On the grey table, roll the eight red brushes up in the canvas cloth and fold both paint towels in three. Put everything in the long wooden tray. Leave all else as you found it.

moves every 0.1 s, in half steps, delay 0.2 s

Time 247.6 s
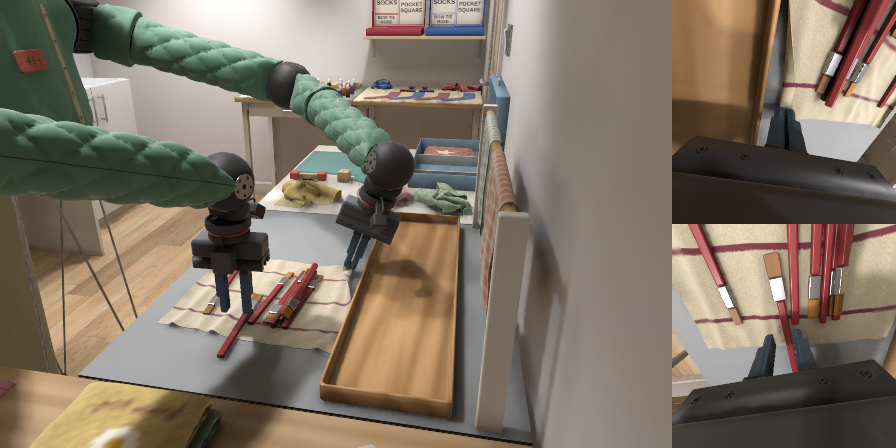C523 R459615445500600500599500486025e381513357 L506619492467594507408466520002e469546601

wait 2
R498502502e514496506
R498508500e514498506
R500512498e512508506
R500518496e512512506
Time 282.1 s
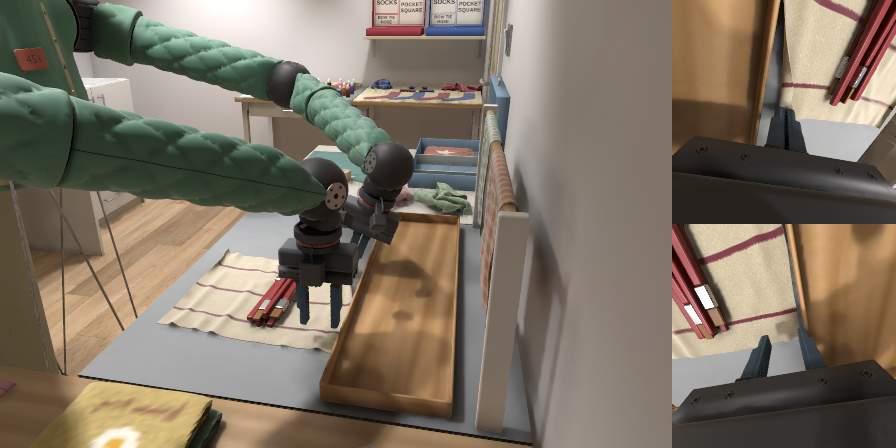C523 R494615433500600500597500476035e396513366 L506619492467594507408466520002e469545601

R498496502500500500497
hold
R498496502500500500497
R498498502500500500494
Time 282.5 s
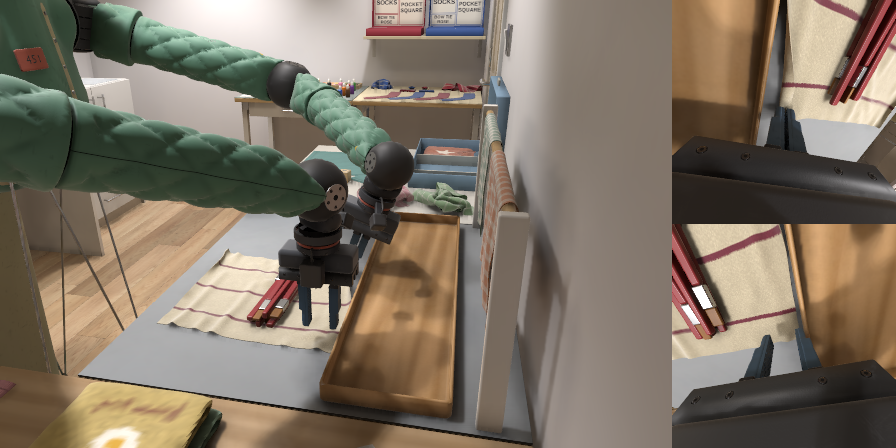C523 R494615433500600500597500476032e396513366 L506619492467594507408466520002e469545601

R498500502
R498504500
R496508500
R496512500
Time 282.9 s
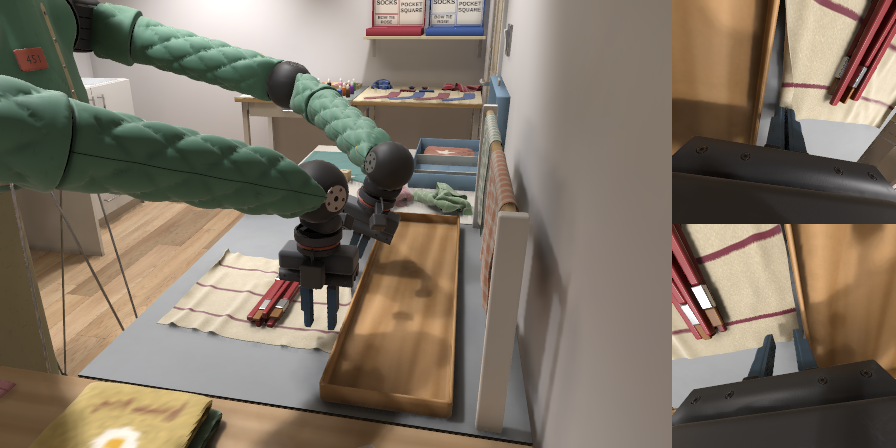C523 R494616433500600501597500476026e396513366 L506619492467594507408466520002e469545601

R496512500
R498514498
R498512500
R498512502
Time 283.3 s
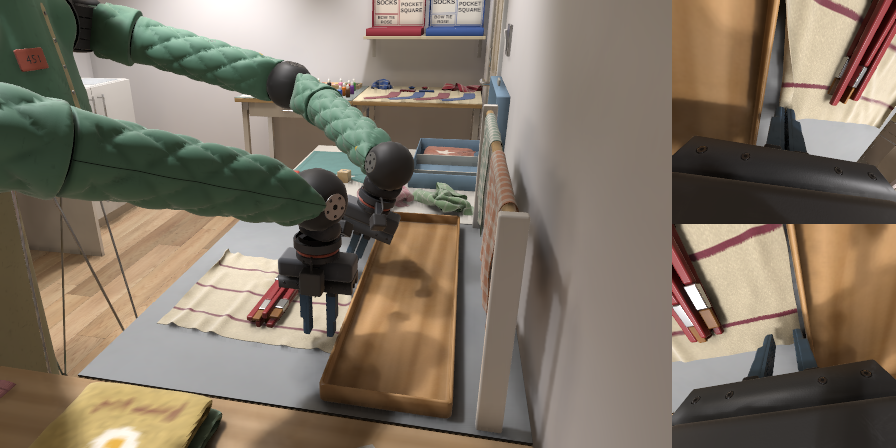C523 R494619432500600501597500476026e397515366 L506619492467594507408466520002e469545601

R498510502
R498512500
R498508502
R498504502
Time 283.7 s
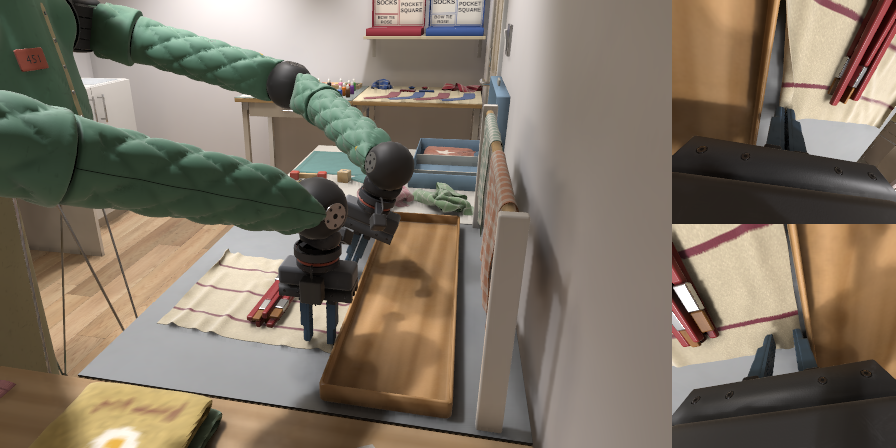C523 R494622432500600500597500476026e397516366 L506619492467594507408466520002e469545601

hold
R498500502498500500497
hold
hold
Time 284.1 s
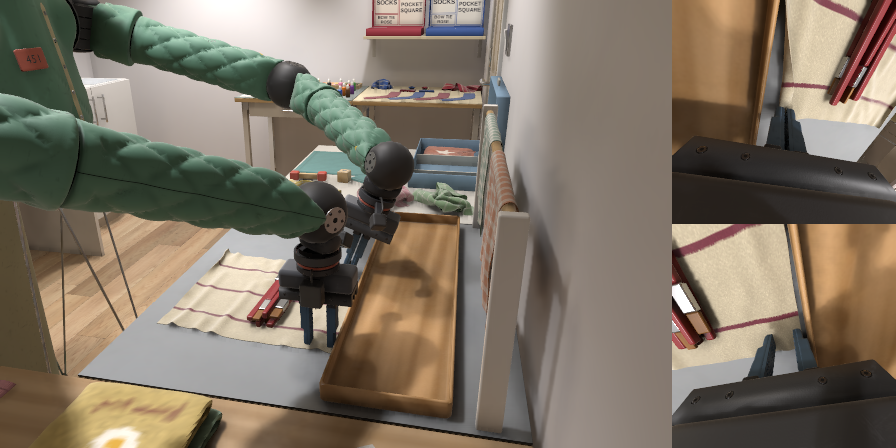C523 R494623432500600500597500476026e397516367 L506619492467594507408466520002e469545601

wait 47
R498500502500500500497
R496500502
R494500504500500500493
hold
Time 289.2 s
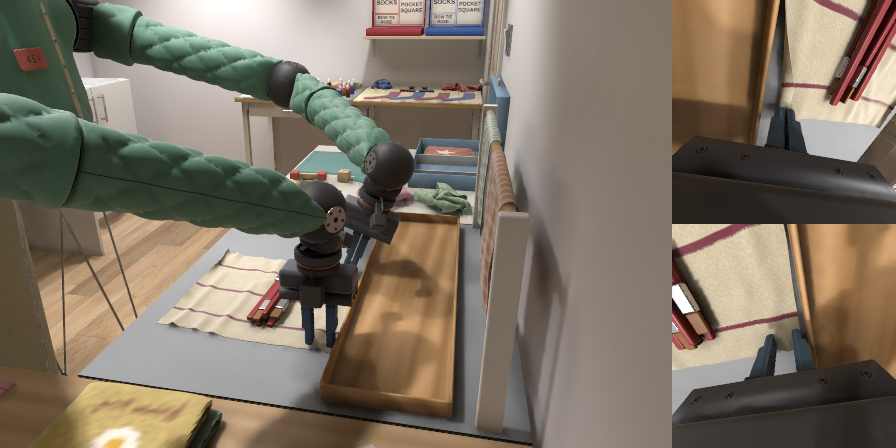C523 R494623432500600500597500476020e397516367 L506619492467594507408466520002e469545601

R494500504500500500497
R494500502
R492500502500500500497
hold
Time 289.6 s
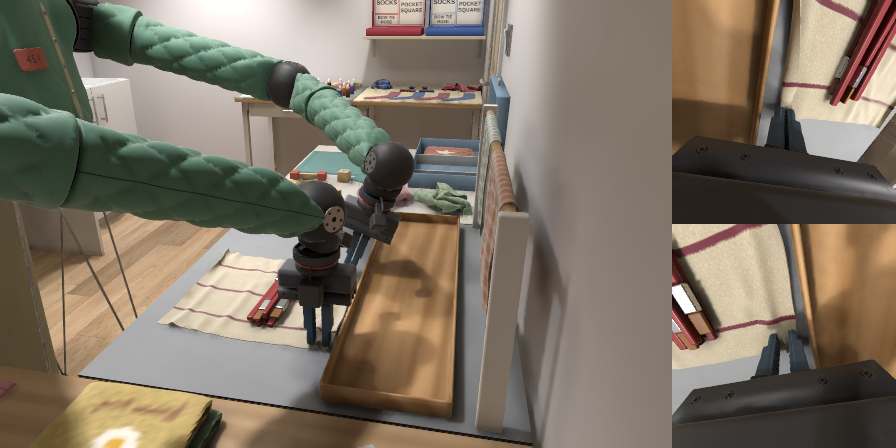C523 R493623433500600500597500476011e397516366 L506619492467594507408466520002e469545601

R494500502500500500497
R494500502
R494500502500500500497
R492500502
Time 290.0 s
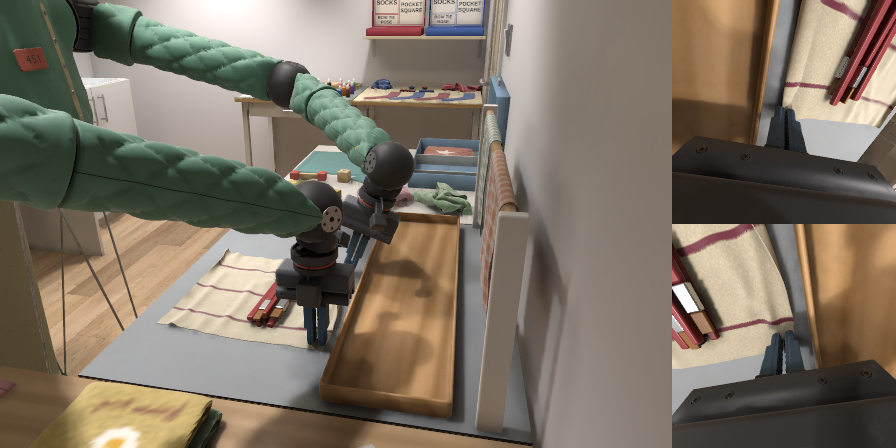C523 R492623433500600500597500476006e397516366 L506619492467594507408466520002e469545601

hold
R494500502
R494500502
R492500502
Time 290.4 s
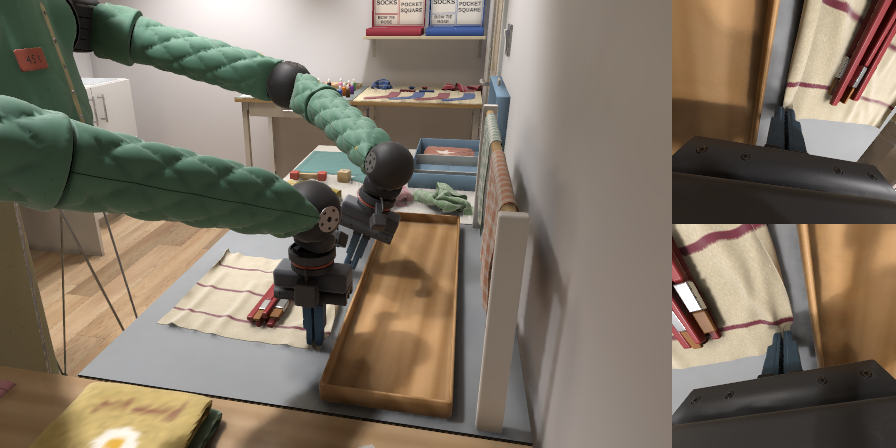C523 R492623433501600500597499476002e396516366 L506619492467594507408466520002e469545601

hold
R494500502
hold
hold
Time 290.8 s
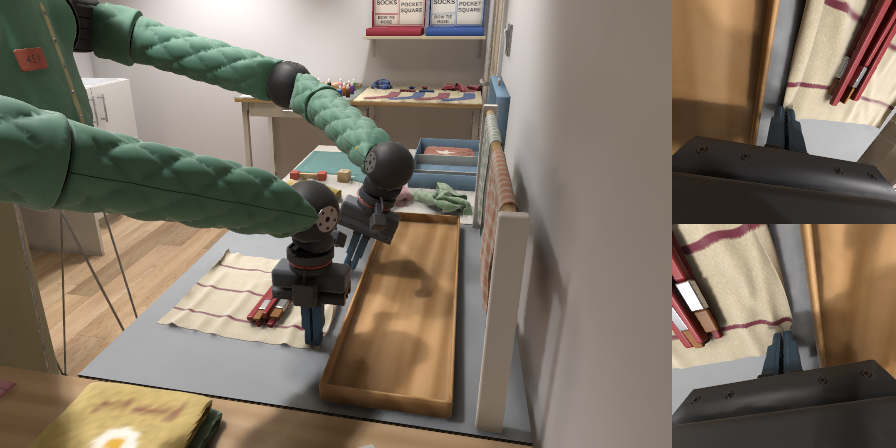C523 R491623433501600500597499476002e396516365 L506619492467594507408466520002e469545601

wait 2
R496494502 L496492504500502498500
R494486504e510498506 L494486504498502496500
R492474504500502498500e504492502 L492480506498502492500
R490464504498502496500e498488498 L490476508496504488500
R490460504498502496500 L488472508496504486500
